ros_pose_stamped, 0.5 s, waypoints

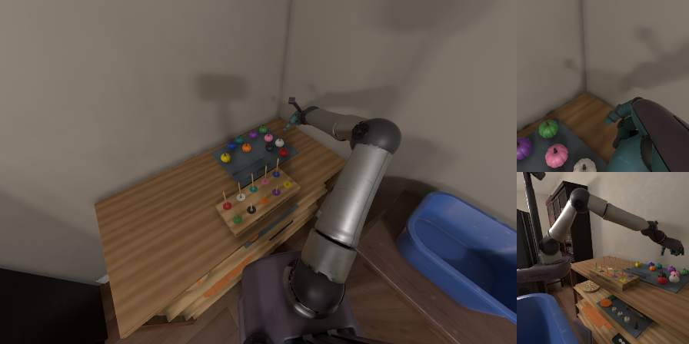R 789 -133 208, 38 43 -82, 81 -58 7, 60, tips 15 -4 125, 15 98 125, 6 44 74, -10 40 66, -21 39 59. Base. Head -8 50. Camera 19 142 759, 63 -9 -77, -14 -99 0
pose: {position: {x: 0.7892, y: -0.1334, z: 0.2081}, orientation: {x: -0.844, y: -0.444, z: -0.282, w: 0.109}}
gripper: {position: 0.0596}
thumb: {thumb_x: 0.0149, thumb_y: -0.0038, thumb_z: 0.1247}
index: {index_x: 0.0149, index_y: 0.0976, index_z: 0.1254}
middle: {middle_x: 0.0061, middle_y: 0.0439, middle_z: 0.0740}
ring: {ring_x: -0.0101, ring_y: 0.0404, ring_z: 0.0660}
little: {little_x: -0.0212, little_y: 0.0390, little_z: 0.0593}
base: {forward: 0.0000, left: 0.0000, turn_left: 0.000}
head: {pan: -0.142, tilt: 0.876}

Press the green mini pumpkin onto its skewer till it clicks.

pose: {position: {x: 0.7603, y: -0.0257, z: 0.1551}, orientation: {x: -0.655, y: -0.723, z: -0.190, w: 0.107}}
gripper: {position: 0.0591}
thumb: {thumb_x: 0.0146, thumb_y: -0.0033, thumb_z: 0.1244}
index: {index_x: 0.0149, index_y: 0.0976, index_z: 0.1255}
middle: {middle_x: 0.0060, middle_y: 0.0439, middle_z: 0.0741}
ring: {ring_x: -0.0102, ring_y: 0.0404, ring_z: 0.0662}
little: {little_x: -0.0209, little_y: 0.0391, little_z: 0.0594}
base: {forward: -0.0001, left: 0.0000, turn_left: 0.000}
